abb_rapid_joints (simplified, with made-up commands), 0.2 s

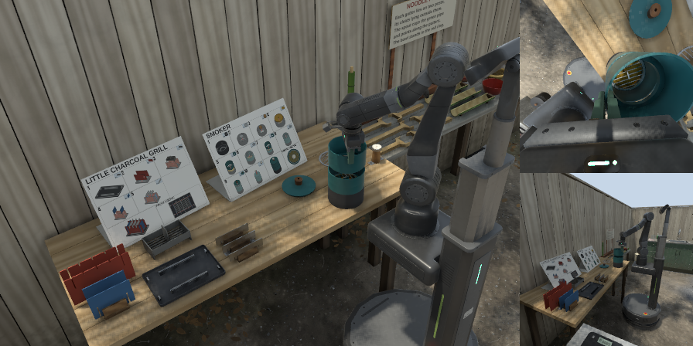R joints -31 3 116 0 61 -28, 319 78 241, 0 0 -100, 86 -52 0, 4. Torso joints 471. Base. Camera -793 1118 1331, 69 -41 -60, -55 -83 -8
MoveAbsJ [-30.8,2.8,116.3,-0.3,60.8,-27.9], v10, fine, tool0;
g_MoveTo 3.7;
Set_torso [470.7];
Set_base [0.0,0.0,0.0];

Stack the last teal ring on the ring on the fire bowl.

MoveAbsJ [-31.1,3.6,117.3,-0.8,58.8,-27.4], v50, fine, tool0;
g_MoveTo 0.1;
Set_base [-0.1,0.0,0.0];
